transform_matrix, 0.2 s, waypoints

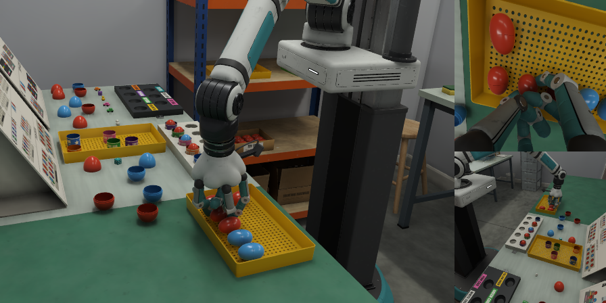R 526 442 26, -7 -10 -99, 59 80 -12, 20, tips 0 29 98, 24 -6 149, 5 -12 115, -6 -11 115, -23 -6 148. Camera 815 1249 527, -32 -86 -39, -94 33 5
matrix: -0.804 0.590 -0.074 0.526 0.595 0.798 -0.096 0.442 0.002 -0.121 -0.993 0.026; gripper: 0.020; thumb: 0.000 0.029 0.098; index: 0.024 -0.006 0.149; middle: 0.005 -0.012 0.115; ring: -0.006 -0.011 0.115; little: -0.023 -0.006 0.148

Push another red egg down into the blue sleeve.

matrix: -0.804 0.590 -0.074 0.526 0.594 0.798 -0.096 0.442 0.002 -0.121 -0.993 0.025; gripper: 0.022; thumb: 0.000 0.028 0.100; index: 0.006 -0.004 0.140; middle: -0.008 -0.013 0.102; ring: 0.008 -0.013 0.103; little: -0.004 -0.005 0.139
